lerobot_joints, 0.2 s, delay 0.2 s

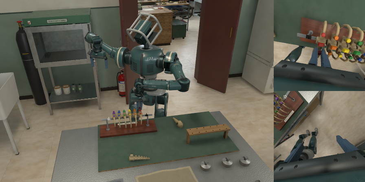R joints 0 119 33 122 -48 98 -136, 289 -300 415, 0 0 -100, 0 -100 0, 110. L joints 83 29 -85 104 87 -92 102, 420 76 180, -4 -3 -100, 47 -88 0, 11. Torso joints 491. Base. Camera 1677 571 1079, -81 -33 -49, -36 93 -3
{"right_j1.pos": -0.2, "right_j2.pos": 118.7, "right_j3.pos": 33.2, "right_j4.pos": 122.3, "right_j5.pos": -48.0, "right_j6.pos": 98.4, "right_j7.pos": -135.7, "right_grip.pos": 100, "left_j1.pos": 82.8, "left_j2.pos": 29.4, "left_j3.pos": -84.7, "left_j4.pos": 103.8, "left_j5.pos": 87.2, "left_j6.pos": -92.4, "left_j7.pos": 102.1, "left_grip.pos": 10, "t1.pos": 491.5, "forward.pos": 0.0, "left.pos": 0.0, "turn_left.pos": 0.0}

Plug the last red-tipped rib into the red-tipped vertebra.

{"right_j1.pos": -0.1, "right_j2.pos": 118.7, "right_j3.pos": 33.2, "right_j4.pos": 122.3, "right_j5.pos": -48.0, "right_j6.pos": 98.5, "right_j7.pos": -135.7, "right_grip.pos": 100, "left_j1.pos": 81.8, "left_j2.pos": 29.4, "left_j3.pos": -85.4, "left_j4.pos": 103.9, "left_j5.pos": 86.0, "left_j6.pos": -91.5, "left_j7.pos": 102.1, "left_grip.pos": 0, "t1.pos": 491.4, "forward.pos": 0.0, "left.pos": 0.0, "turn_left.pos": 0.0}
